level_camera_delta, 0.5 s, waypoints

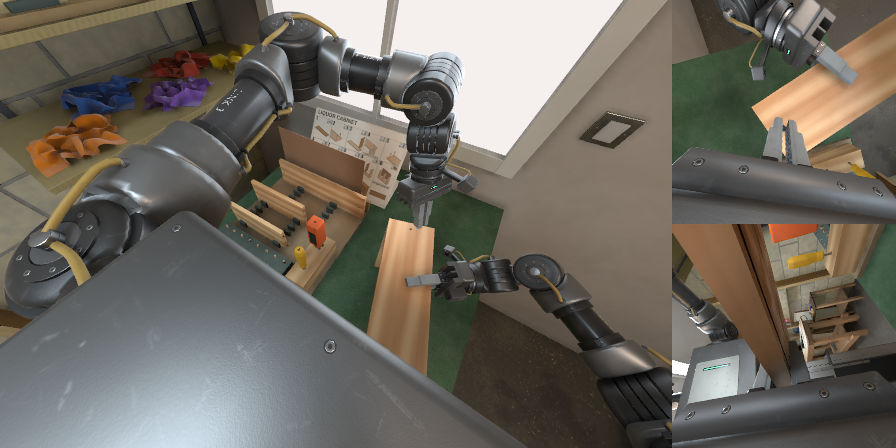R 171 505 181, -100 0 -9, 0 100 1, 15. L 206 442 314, 15 95 -27, -88 1 -47, 7. Base. Head 34 55. Camera 761, 0 82 57, 100 0 0

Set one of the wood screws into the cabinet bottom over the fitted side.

R500499500500500501485 L495510512500500500493
